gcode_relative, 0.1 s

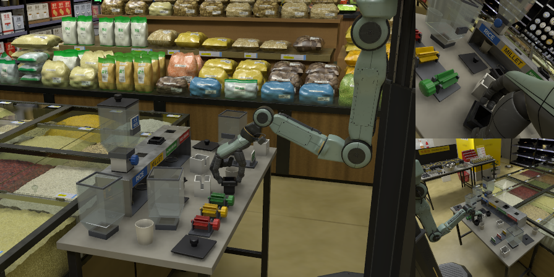R 483 -205 780, 0 0 -100, 95 -32 0, 48, tips 19 22 149, 30 89 150, 8 89 150, -14 49 79. Base. Camera 1031 1436 1512, -26 -91 -32, -96 28 -1

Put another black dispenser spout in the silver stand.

G91 G1 X0.0 Y0.0 Z0.0 A0.0 B0.0 C0.0 S43.7
M100 (thumb) 0.0 -4.0 0.0
M100 (index) 0.0 -1.6 0.0
M100 (middle) 0.0 -1.4 0.0
